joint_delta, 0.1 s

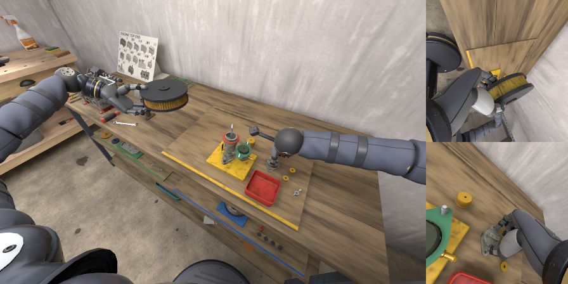R joints 91 33 -106 107 48 -80 101, 561 -127 48, 0 0 -100, 95 -32 0, 27, tips 15 18 124, 15 76 126, 7 43 74, -10 40 65, -21 39 59. L joints 61 73 -51 77 139 -77 107, 565 366 256, 33 -93 17, -6 16 99, 42, tips 15 -20 124, 21 -76 125, 4 -76 125, -13 -75 121, -28 -72 109. Torso joints 649. Base. Camera 129 20 541, 67 17 -72, 24 -97 0

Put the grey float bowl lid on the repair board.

R505502504505505495498499t500500500i500499500m500500499r500500500l501500500 L498501501502505502498485t498478495i500512498m501509497r500503500l501501500
